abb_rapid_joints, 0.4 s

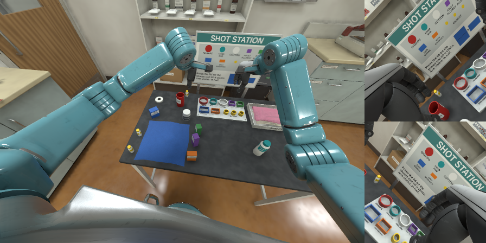R joints 60 10 -28 89 20 -93 21, 618 -119 296, 11 2 -99, 98 17 11, 35, tips 15 22 124, 21 72 125, 4 72 125. L joints 74 18 -56 92 31 -92 53, 599 85 296, 11 0 -99, -99 0 -11, 35, tips 15 -22 124, 21 -72 126, 4 -72 125. Torso joints 359. Base. Camera 125 18 609, 61 14 -78, 22 -98 0
T_ROB_R: MoveAbsJ [60.3,9.8,-27.7,89.2,20.4,-92.6,20.7], vmax, fine, tool0;
T_ROB_R: g_MoveTo 34.7;
T_ROB_R: Set_thumb [15.1,22.1,124.2];
T_ROB_R: Set_index [21.3,71.8,125.2];
T_ROB_R: Set_middle [4.2,71.9,125.2];
T_ROB_L: MoveAbsJ [73.8,18.4,-56.1,91.7,31.2,-91.7,53.0], vmax, fine, tool0;
T_ROB_L: g_MoveTo 34.7;
T_ROB_L: Set_thumb [14.7,-21.9,124.2];
T_ROB_L: Set_index [21.3,-71.6,125.6];
T_ROB_L: Set_middle [3.8,-71.6,125.4];
Set_torso [358.6];
Set_base [0.0,0.0,0.0];

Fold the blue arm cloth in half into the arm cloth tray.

T_ROB_R: MoveAbsJ [60.2,9.9,-27.6,89.2,20.5,-92.6,20.7], vmax, fine, tool0;
T_ROB_R: g_MoveTo 34.9;
T_ROB_R: Set_thumb [15.3,22.4,124.3];
T_ROB_R: Set_index [21.3,71.2,125.2];
T_ROB_R: Set_middle [4.2,71.3,125.1];
T_ROB_L: MoveAbsJ [73.9,18.2,-56.1,91.6,31.1,-91.8,53.0], vmax, fine, tool0;
T_ROB_L: g_MoveTo 34.5;
T_ROB_L: Set_thumb [15.0,-22.3,124.2];
T_ROB_L: Set_index [21.2,-71.7,125.6];
Set_base [-17.3,96.0,0.2];
